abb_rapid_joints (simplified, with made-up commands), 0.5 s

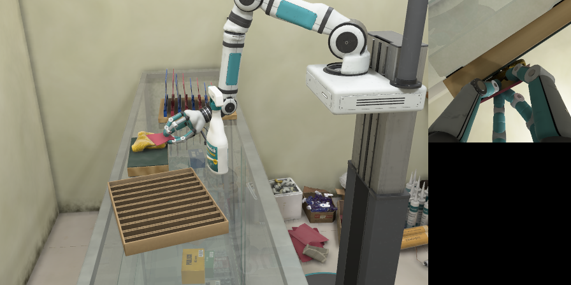R joints 23 61 111 -43 -63 6, 675 -96 67, 89 28 -35, 34 10 94, 1, tips 0 -9 147, 29 -10 147, 5 7 143, -6 7 143, -29 -10 147. Torso joints 966. Base. Camera 588 1429 696, -5 -92 -40, -100 7 -2
MoveAbsJ [23.2,61.4,110.5,-43.0,-63.4,6.1], v10, fine, tool0;
g_MoveTo 1.4;
Set_thumb [0.0,-8.8,147.1];
Set_index [29.0,-10.5,147.2];
Set_middle [5.3,6.6,142.5];
Set_ring [-6.0,6.6,143.3];
Set_little [-29.1,-9.8,147.4];
Set_torso [966.4];
Set_base [0.0,0.0,0.0];

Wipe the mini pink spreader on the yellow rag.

MoveAbsJ [23.1,61.4,111.5,-28.7,-62.7,1.8], v150, fine, tool0;
g_MoveTo 0.0;
Set_thumb [0.0,-1.8,143.5];
Set_index [27.8,-7.7,146.5];
Set_middle [-3.2,-2.5,134.6];
Set_ring [3.0,-2.5,135.3];
Set_little [-28.0,-5.4,146.1];
Set_base [0.0,-0.1,0.0];
